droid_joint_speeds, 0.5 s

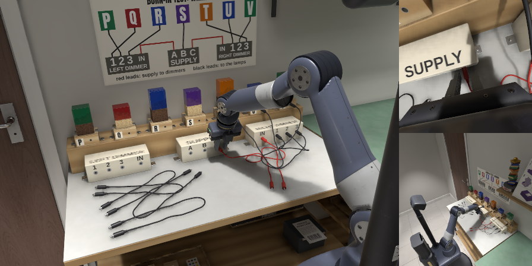R joints -16 41 71 -10 44 22, 654 143 50, 42 0 -91, -1 -100 0, 24. Torso joints 377. Base. Camera -345 546 621, 86 -28 -43, -33 -94 -5

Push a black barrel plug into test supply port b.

[-0.03, -0.25, 0.12, 0.00, 0.14, 0.01, 0.79, 0.000, -0.001, 0.000, 0.000]
